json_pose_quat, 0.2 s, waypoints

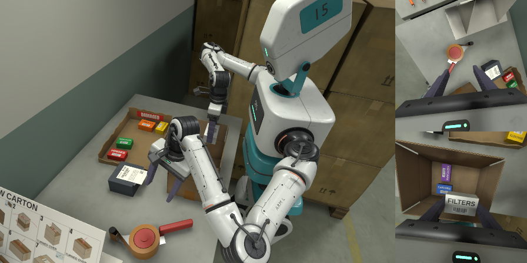R 279 -86 242, -1 0 -100, -17 -99 0, 88. L 445 269 278, 24 0 -97, 85 -49 21, 75. Base. Camera 366 755 911, -2 -78 -62, -99 -5 10
{"right": {"position": [0.279, -0.086, 0.242], "rotation": [0.001, -0.996, 0.086, 0.003], "gripper": 0.088}, "left": {"position": [0.445, 0.269, 0.278], "rotation": [0.060, 0.856, 0.502, 0.103], "gripper": 0.075}, "base": [0.000, 0.000, 0.000]}

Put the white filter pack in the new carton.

{"right": {"position": [0.279, -0.085, 0.191], "rotation": [0.003, -0.996, 0.084, 0.001], "gripper": 0.086}, "left": {"position": [0.445, 0.270, 0.278], "rotation": [0.062, 0.855, 0.504, 0.105]}, "base": [-0.001, 0.000, 0.000]}
